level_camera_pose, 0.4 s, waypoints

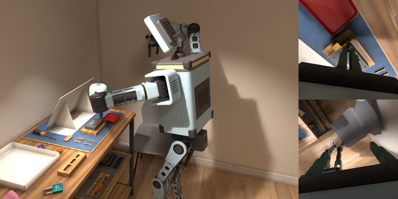R 51 469 2000, 0 100 0, 54 0 84, 110. L -308 794 1486, -2 100 0, 36 1 -93, 7. Base. Camera 1728, 1 40 92, 100 -3 0
R513617750500600500554500584110 L423698622498600500536501407007 B500500500

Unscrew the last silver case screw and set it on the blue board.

L398697591499600500536500407000
